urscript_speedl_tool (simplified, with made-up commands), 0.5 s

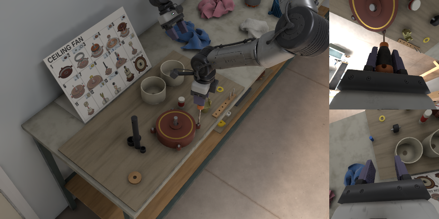R 61 926 1171, 48 75 -46, -68 0 -73, 50. L 127 900 786, 0 100 0, 41 0 91, 33. Base. Camera 1105, 0 78 63, 100 0 0

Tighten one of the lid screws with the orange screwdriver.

right: speedl(in_tool([0.000, 0.000, 0.000, 0.00, 0.00, 0.00]), a=5)
right: rq_move(120)
left: speedl(in_tool([0.000, 0.000, -0.008, 0.01, 0.00, -0.64]), a=5)
left: rq_move(255)
set_base([0.000, 0.000, 0.000])
